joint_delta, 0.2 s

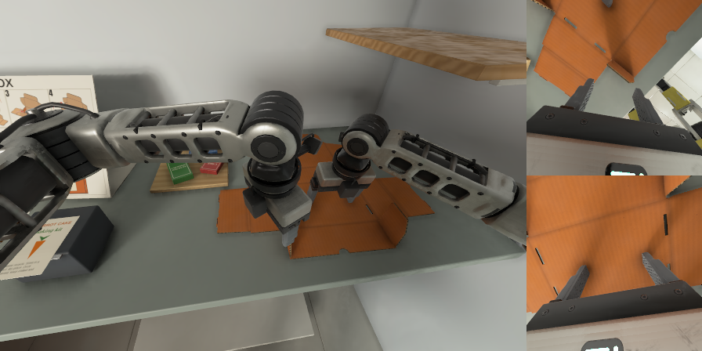R joints 67 33 -68 98 62 -92 47, 497 -126 17, 22 4 -97, 19 -98 0, 95. L joints 85 19 -80 116 80 -98 42, 358 9 87, 17 -4 -98, -79 -60 -11, 70. Torso joints 346. Base. Head 6 40. Camera 123 8 394, 76 7 -64, 10 -100 0

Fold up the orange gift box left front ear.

R489497491492496509500501 L502495498493501499480500 T499 B500500500
